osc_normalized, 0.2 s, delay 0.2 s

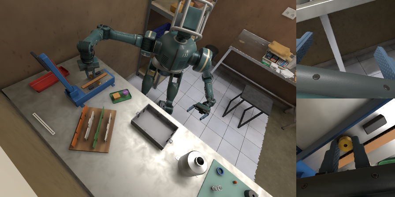R 422 -497 888, 1 0 -100, -65 76 0, 24. L 382 277 744, 76 -65 -7, -61 -67 -42, 110. Base. Camera 975 -131 1585, -59 3 -81, -21 96 19

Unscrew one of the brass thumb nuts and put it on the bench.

[-0.003, 0.000, 0.001, 0.002, -0.013, 0.670, 1.00, 0.000, 0.000, 0.000, 0.000, 0.000, 0.000, -1.00, 0.000, 0.000, 0.000]
